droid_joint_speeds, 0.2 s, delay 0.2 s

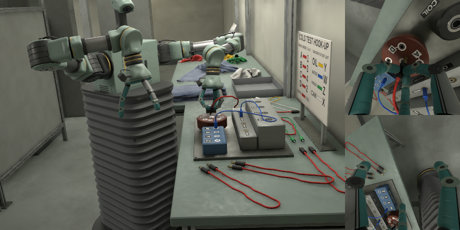R joints 120 56 -103 116 130 -106 -77, 475 -290 228, 25 -4 -97, -95 17 -26, 142, tips 0 -82 147, 71 41 147, -71 41 147. L joints 96 48 -96 128 114 -85 37, 412 143 102, 10 -24 -97, -36 90 -26, 8, tips 0 9 129, 11 -8 134, -14 1 134. Torso joints 318. Base. Camera 1385 -1049 561, -68 67 -29, 71 70 -8

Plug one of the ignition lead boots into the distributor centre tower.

[0.00, 0.00, 0.00, 0.00, 0.00, 0.00, 0.00, 0.00, 0.000, 0.000, 0.000, 0.000, 0.000, 0.000, 0.000, 0.000, 0.000, 0.00, 0.00, 0.00, 0.00, 0.00, 0.00, 0.00, 1.00, 0.000, -0.008, 0.000, 0.000, 0.000, 0.000, 0.000, 0.000, 0.000, 0.000, 0.000, 0.000, 0.00]
